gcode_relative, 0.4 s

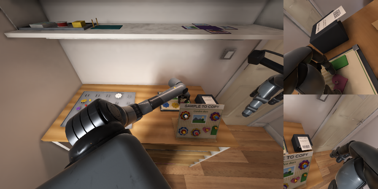R 505 13 389, 0 0 -100, 100 0 0, 96, tips 17 -13 122, 29 106 123, 6 107 125, -18 107 121. L 680 291 32, 4 0 -100, -92 39 -3, 19, tips 17 -22 123, 26 -71 125, 6 -44 75, -13 -40 66. Base. Head 54 44. Camera 98 66 624, 42 58 -70, 81 -59 0

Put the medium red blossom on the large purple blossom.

T2 G91 G1 X-32.4 Y17.8 Z18.4 A0.0 B0.0 C2.9 S19.3
T2 M100 (thumb) 0.2 -0.3 0.8
